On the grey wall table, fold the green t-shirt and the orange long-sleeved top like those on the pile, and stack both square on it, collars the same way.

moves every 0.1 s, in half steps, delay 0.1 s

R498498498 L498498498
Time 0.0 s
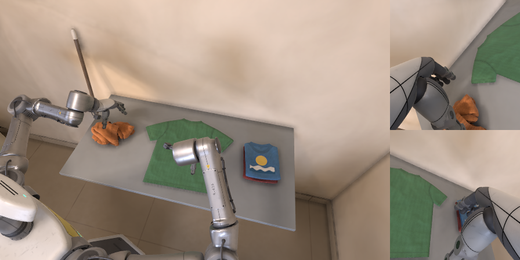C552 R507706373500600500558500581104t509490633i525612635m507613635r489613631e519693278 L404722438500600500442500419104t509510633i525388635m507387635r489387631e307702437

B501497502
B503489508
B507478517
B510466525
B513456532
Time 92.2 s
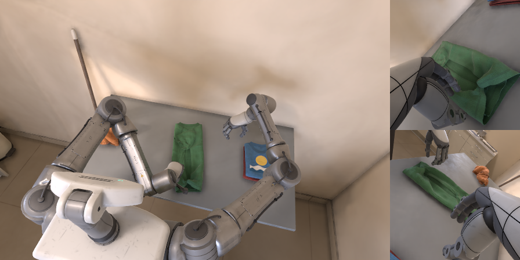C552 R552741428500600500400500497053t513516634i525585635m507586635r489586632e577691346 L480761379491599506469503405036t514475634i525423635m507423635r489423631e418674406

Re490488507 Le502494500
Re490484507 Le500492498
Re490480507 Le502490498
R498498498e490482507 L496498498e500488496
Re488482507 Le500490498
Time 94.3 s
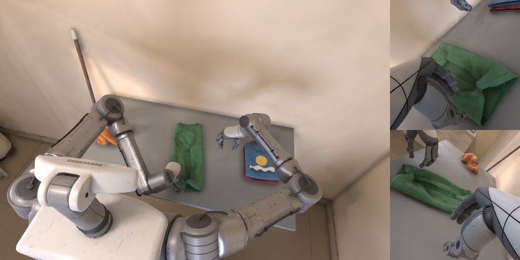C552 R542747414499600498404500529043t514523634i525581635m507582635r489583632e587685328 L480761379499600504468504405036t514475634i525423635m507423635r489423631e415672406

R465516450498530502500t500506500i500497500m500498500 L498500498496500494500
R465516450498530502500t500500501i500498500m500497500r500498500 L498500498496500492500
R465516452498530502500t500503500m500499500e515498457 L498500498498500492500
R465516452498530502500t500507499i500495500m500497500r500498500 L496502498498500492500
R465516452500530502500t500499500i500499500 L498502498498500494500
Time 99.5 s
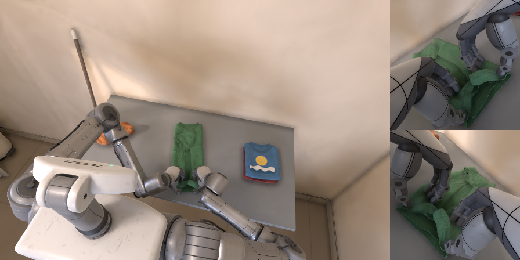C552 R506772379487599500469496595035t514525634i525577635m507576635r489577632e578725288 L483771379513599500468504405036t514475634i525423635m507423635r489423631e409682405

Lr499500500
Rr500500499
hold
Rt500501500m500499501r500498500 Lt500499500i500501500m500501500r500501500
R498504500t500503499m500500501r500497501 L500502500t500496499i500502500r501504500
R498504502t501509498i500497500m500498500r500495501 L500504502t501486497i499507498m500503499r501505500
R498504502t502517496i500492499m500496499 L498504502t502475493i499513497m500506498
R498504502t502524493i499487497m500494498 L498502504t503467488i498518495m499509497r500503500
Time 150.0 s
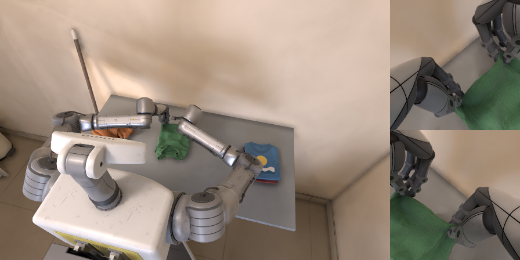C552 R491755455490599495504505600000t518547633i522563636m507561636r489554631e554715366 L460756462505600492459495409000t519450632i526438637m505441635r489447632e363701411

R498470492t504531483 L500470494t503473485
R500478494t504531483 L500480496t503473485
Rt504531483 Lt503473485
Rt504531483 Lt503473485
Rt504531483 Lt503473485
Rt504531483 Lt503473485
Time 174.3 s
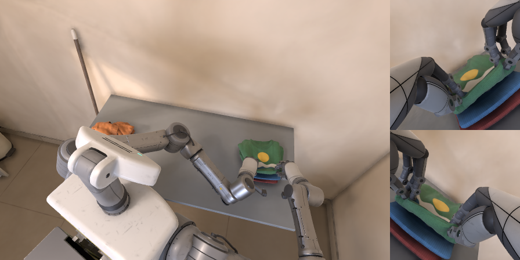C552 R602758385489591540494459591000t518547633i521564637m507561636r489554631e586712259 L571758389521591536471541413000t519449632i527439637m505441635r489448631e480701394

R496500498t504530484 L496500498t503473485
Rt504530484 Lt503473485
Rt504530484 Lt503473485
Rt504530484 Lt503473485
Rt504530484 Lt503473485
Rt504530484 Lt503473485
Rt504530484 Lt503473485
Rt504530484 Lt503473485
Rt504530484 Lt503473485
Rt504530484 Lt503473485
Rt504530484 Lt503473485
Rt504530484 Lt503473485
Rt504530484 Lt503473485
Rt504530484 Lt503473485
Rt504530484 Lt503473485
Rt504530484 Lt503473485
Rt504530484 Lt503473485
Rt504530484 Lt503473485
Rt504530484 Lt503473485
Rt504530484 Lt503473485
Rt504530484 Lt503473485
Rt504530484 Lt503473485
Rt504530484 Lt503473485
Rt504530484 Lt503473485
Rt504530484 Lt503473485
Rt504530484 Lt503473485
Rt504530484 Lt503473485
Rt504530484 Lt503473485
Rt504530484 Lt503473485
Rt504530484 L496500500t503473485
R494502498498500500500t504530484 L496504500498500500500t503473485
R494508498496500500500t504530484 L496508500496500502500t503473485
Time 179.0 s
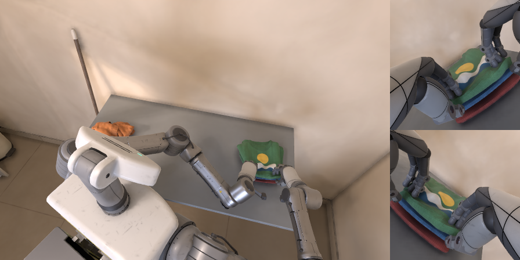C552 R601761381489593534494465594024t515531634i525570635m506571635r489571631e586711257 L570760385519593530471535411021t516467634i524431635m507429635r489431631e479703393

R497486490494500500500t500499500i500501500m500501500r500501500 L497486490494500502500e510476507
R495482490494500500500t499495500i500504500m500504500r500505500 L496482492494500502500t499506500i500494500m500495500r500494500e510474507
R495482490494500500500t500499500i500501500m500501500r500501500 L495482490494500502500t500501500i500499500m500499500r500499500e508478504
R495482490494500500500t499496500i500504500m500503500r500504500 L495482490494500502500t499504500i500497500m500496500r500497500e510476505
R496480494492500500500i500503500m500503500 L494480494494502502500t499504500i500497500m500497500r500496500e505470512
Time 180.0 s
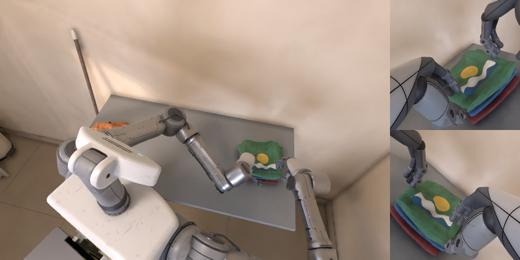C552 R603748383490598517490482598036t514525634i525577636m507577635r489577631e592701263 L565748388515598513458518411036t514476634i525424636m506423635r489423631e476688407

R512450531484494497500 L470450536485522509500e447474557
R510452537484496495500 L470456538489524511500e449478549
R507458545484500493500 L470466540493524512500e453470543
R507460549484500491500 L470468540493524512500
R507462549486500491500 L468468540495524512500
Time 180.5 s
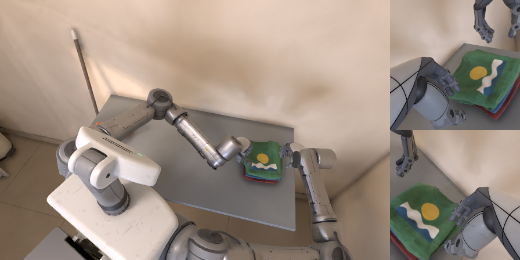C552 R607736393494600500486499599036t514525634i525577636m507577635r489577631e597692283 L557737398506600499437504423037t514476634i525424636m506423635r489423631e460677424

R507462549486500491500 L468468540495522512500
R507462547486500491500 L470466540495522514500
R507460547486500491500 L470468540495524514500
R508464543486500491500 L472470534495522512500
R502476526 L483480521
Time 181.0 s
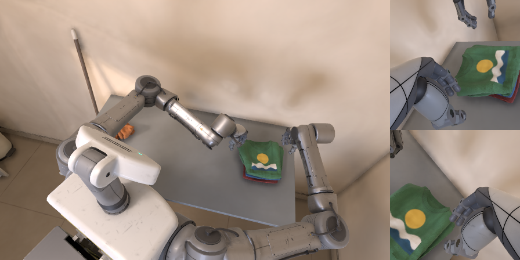C552 R610728404500599489486511598036t514525634i525577636m507577635r489577631e596686299 L549730408495600496423493436037t514476634i525424636m506423635r489423631e451669430

L492492508498504502500
hold
hold
hold
R496498502
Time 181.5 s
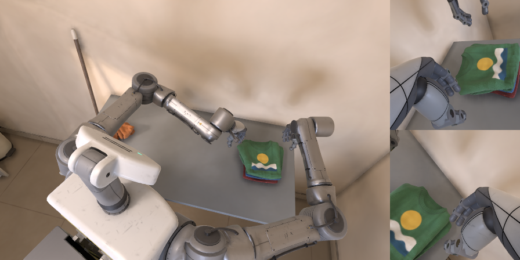C552 R610726406501599486487514598036t514525634i525577636m507577635r489577631e595683304 L548728409493600495421491439037t514476634i525424636m506423635r489423631e448666432

R496500504 L496500502
L496500502
hold
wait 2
Lt501496500i501494500m500499501
Lt503480499i502472499m500487503r500493501
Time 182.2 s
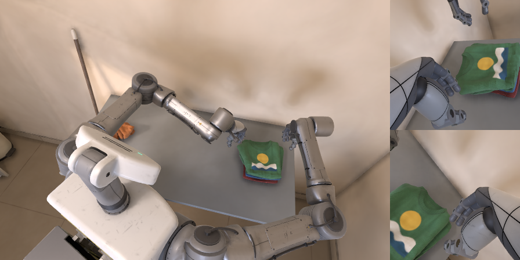C552 R610726407501599486487514598036t514525634i525577636m507577635r489577631e595683304 L548729410493600494421491439037t514476634i525423636m506423635r489423631e448666432

Lt509453491i503447489m500452500r499479502
Lt514432474i503438477m499430488r496444492
Lt513438467i502454476m498431473r493432476
Lt509462474i501473479m498458475r494452478
Lt504486487r497479485
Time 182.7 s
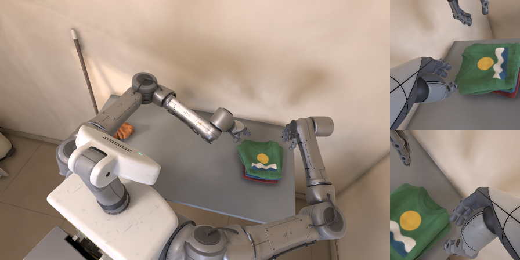C552 R610726407501599486487514598036t514525634i525577636m507577635r489577631e595683304 L548729410493600494421491439040t526411616i528357617m506354627r485369626e448666432

Lt501495495i500495494m500494494r499491491
Li500498497r499494493
R492504502502502498500 L488508503502506498500
R486516505504504498500 L475524509502516498500i500499499m500499499e473514510
R481524509504506500500 L465536512502522496500e459516516
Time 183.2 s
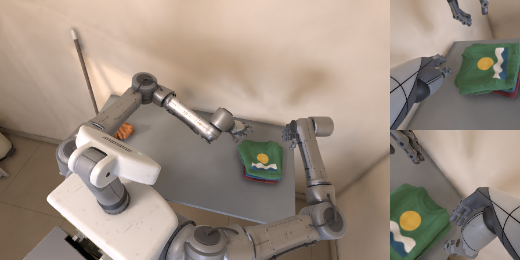C552 R610726407502599487487513598036t514525634i525577636m507577635r489577631e595684304 L547729410493600495420492440039t530395601i529346605m505335611r481344606e447667432

R481524511506506500500 L463540512502524494500
R481526509506506500500 L463542514500524494500
R483526509506506500500 L465540514500524496500
R483526509506508498500 L465538512502522496500
R483526509506508498500 L465540512502522496500
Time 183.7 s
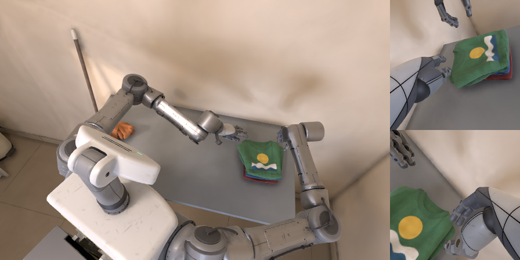C552 R606734410501600491493509599036t514525634i525577636m507577635r489577631e594690303 L539740414496600498409496458040t530395601i529345604m505334610r481344605e435672436

R481526509506506500500 L463540514502524496500
R481526509506506500500 L463540514502524494500
R483526509506506500500 L467540518500524494500
R490526507504504498500 L470538526500522496500
R492528508504504500500 L474536533500522496500
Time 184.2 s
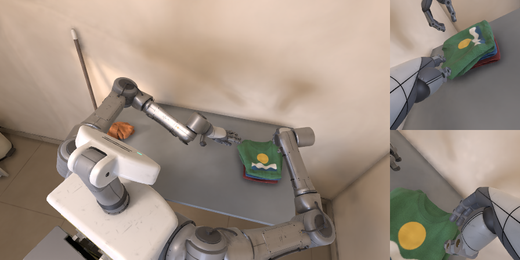C552 R602742413500600497499503600036t514525634i525577636m507577635r489577631e592697302 L530752418501600501402501481040t530395601i529345604m505334610r481344605e421679438

R494528508504504500500 L476536535500522496500
R494526508504504498500 L476538535498524498500
R494526508504504498500 L474538535498524498500e496480504
R492528506 L476536533500522496500e500474504
R492528508504502500500 L476536533500522496500e512476503
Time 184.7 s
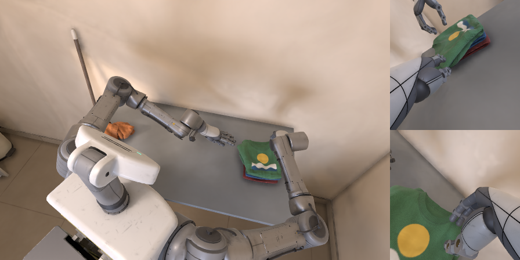C552 R601750416501600500503500600036t514525634i525577636m507577635r489577631e589702303 L524762427503600500400503503040t530395601i529345604m505334610r481344605e417676439

R496524506504502500500 L483532525500518498500e514484501
R498518502 L491524512500508498500e512498499
R498514498 L498520500
R498512496 L500520496
R496512498502500498500 L502520496
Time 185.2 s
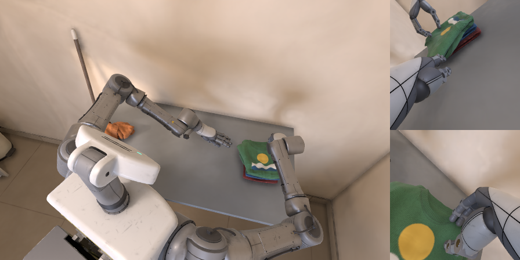C552 R601755417500600502504498600036t514525634i525577636m507577635r489577631e588705303 L521769432505600500401505513040t530395601i529345604m505334610r481344605e418675439

R498512498 L502522498
R498512498502500500500 L500522498
R498514498e498502506 L500520496
R498510498 L500514498
hold
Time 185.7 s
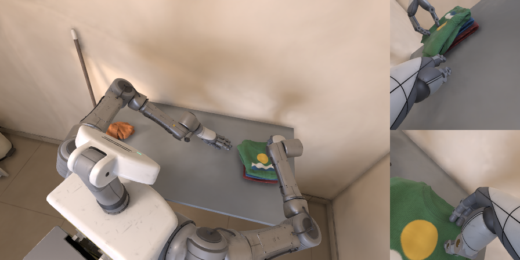C552 R600759417500600503504497600036t514525634i525577636m507577635r489577631e587707303 L522775432505600499401505513040t530395601i529345604m505334610r481344605e419680438

R498500498 L498500498
hold
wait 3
L500498494
R498498496 L500496494
Rt500500499
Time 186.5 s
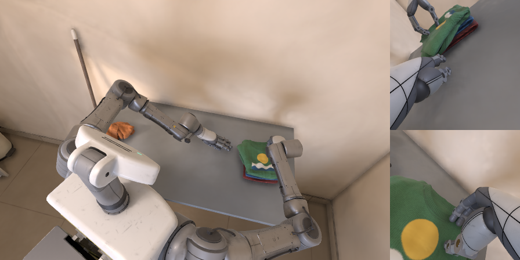C552 R601760417501600503504497600036t514524634i525577636m507577635r489577631e587707303 L523776431505600500401505513040t530395601i529345604m505334610r481344605e420681438

hold
Rm499499500
Rt500499500
hold
L504500496
Rt500499501 L508500494
Rm501500500 L512500493
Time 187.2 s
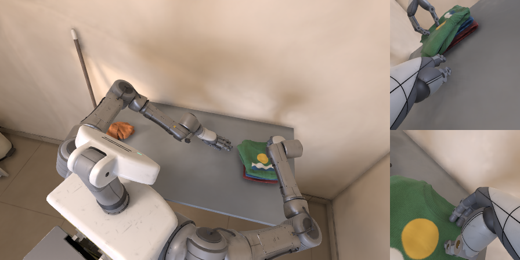C552 R601760416501600503504497600036t514524634i525577636m506577635r489577631e587707302 L523776431505600500401505513040t530395601i529345604m505334610r481344605e420681438

L512500493
L512500493
L512500493
L512500493
Rm500501500 L512500493
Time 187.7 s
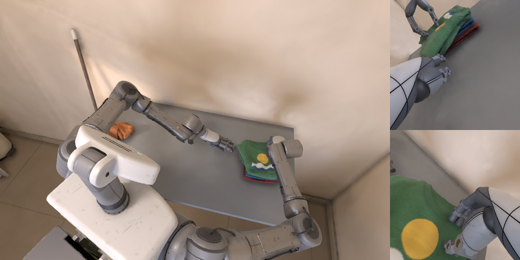C552 R601760416501600503504497600036t514524634i525577636m507577635r489577631e587707302 L527776430505600500401505513040t530395601i529345604m505334610r481344605e424683437

L512498495
L510496497
L510496497
Rm500500501 L510496497
L512496497
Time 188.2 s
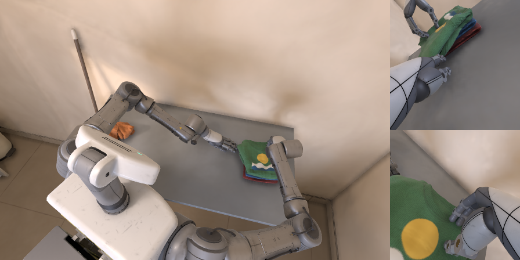C552 R601760416501600503504497600037t514524634i525577636m507577635r489577631e587707302 L531776429505600499401505513040t530395601i529345604m505334610r481344605e428682436

L512496497
L510492497
L508490496
L508488496
Rm500501500 L510490497
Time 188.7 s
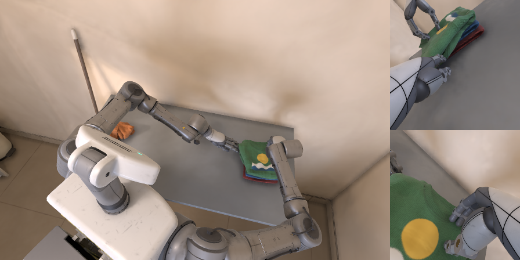C552 R601760416500600503504497600036t514524634i525577636m507577636r489577631e587707302 L534775428505600500401505513040t530395601i529345604m505334610r481344605e431681436

L510488497
L510488495
Rt500499500m499500500 L508488494
Rm499500500 L508490496
Rm500500499 L508490496
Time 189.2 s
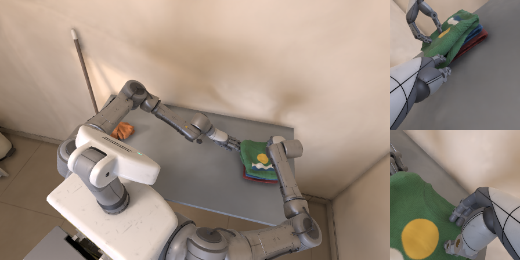C552 R601760416500600503504497600037t514524634i525577636m506577636r489577631e587707302 L537773428505600500401505513040t530395601i529345604m505334610r481344605e433679436

L510490497
L510490497
Rm500501500 L510490497
L510490495
R498498500 L510492495m500499498
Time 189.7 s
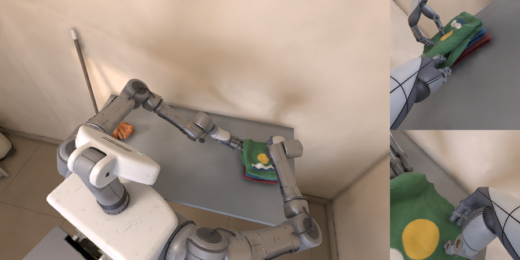C552 R601760416501600503504497600037t514524634i525577636m506577635r489577631e587707302 L540770428505600500401505513039t530395601i529345604m505335611r481344605e436678435

L512494497
Rm500501501 L512496497
Rt500500499 L512496497
L512498495m500500501
Rt500501500 L514498495
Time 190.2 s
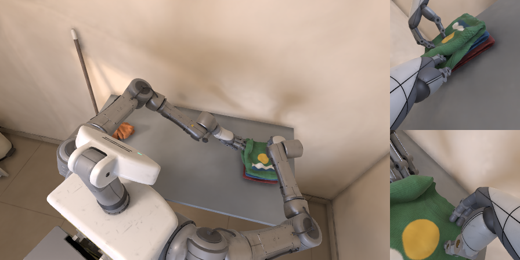C552 R601760416500600503504497600037t514524634i525577636m506577635r489577631e587707302 L544769427505600500401505513040t530395601i529345604m505334609r481344605e440676434

L512498495
Rt500499500i500499500 L512498497
Rt500504499i500496499m500498499r500496500 L512498497
Rt500506499i500495499m500497499r500493500 L514498495
Rt500506499 L512498495
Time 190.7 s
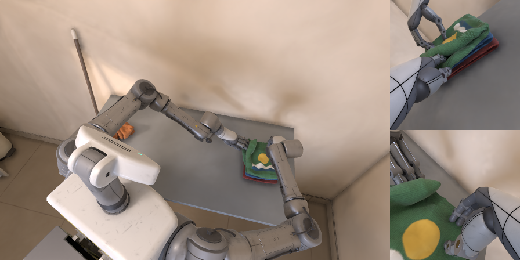C552 R601760416500600503504497600036t514524634i525576635m506577635r489577631e587707302 L549769427505600499401505513040t530395601i529345604m505334610r481344605e445676432

Rt500503500m500499500 L506498496
Rr500498500
Rt499499501
Rm500499501r500498500
hold
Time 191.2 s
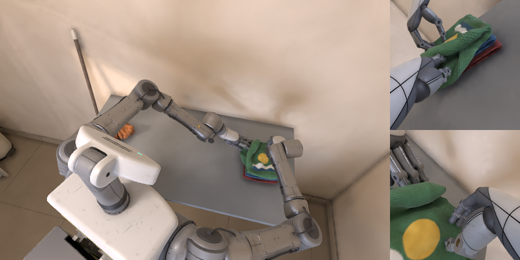C552 R601760416500600503504497600029t515528634i525572635m506575635r489570631e587707302 L551769426505600500401505513040t530395601i529345604m505334610r481344605e447675432

Rr500498500
Ri500500501m500499500
L494498496
Rm500499500r500499500
Ri500499500m500498500r500498500
hold
Ri500499500
R496494498i500499500
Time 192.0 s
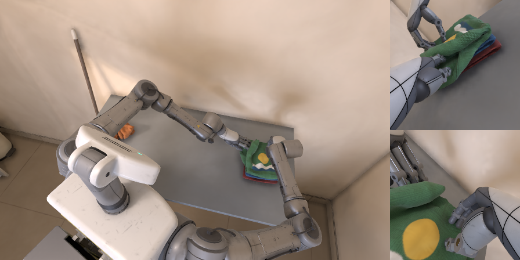C552 R601760416500600503504497600028t515528634i525572636m506573635r489567631e587707302 L550769426505600500401505513040t530395601i529345604m505334610r481344605e446676432

R494486500
R490480499502502500500m500499500
R488476501t500501500i500499500r500499500
R488478501t500500501i500502500m500501500r500507500
R484484503t499497500i500506500m500505500r500510500
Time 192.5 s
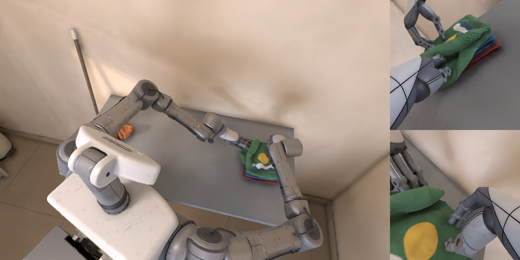C552 R600757416500600504505496600027t515528634i525571636m506572635r489566631e587706302 L551769426505600500401505513040t530395601i529345604m505334610r481344605e446676432

R480494503t499496500r500511500
R478498503m500504500r500506500
R478496501
R478496501
R478496501
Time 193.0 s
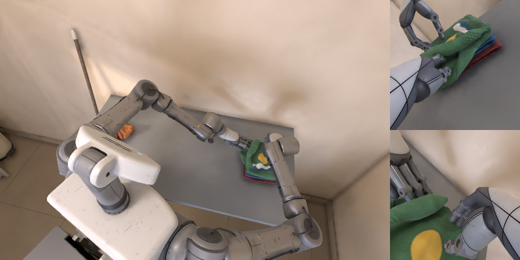C552 R595755417500600504504496600036t514525634i525577636m506577635r489578631e587707302 L551769426505600500401505513040t530395601i529345604m505334610r481344605e446676432

R478496503
R478496503
R480496501
R480496501
R478496503
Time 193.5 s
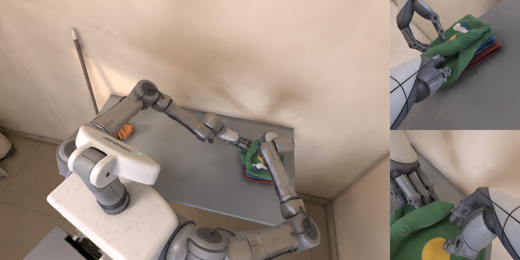C552 R590755418500600504504496600036t514525634i525577636m506577635r489578631e586708302 L550769426505600500401505513040t530395601i529345604m505334610r481344605e446676432

R476494503
R476494503
R476494503
R476494501
R476494501
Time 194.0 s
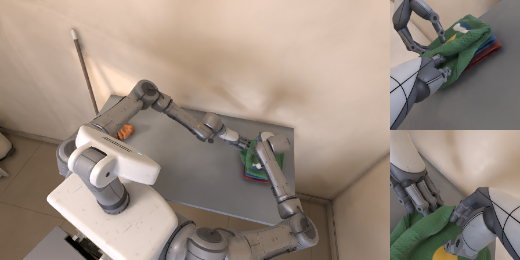C552 R585754419500600504505496600036t514525634i525577636m506577635r489578631e585709303 L550769426505600500401505513040t530395601i529345604m505334610r481344605e446676432

R478494501
R482496501
R488496501
hold
Lm500500499
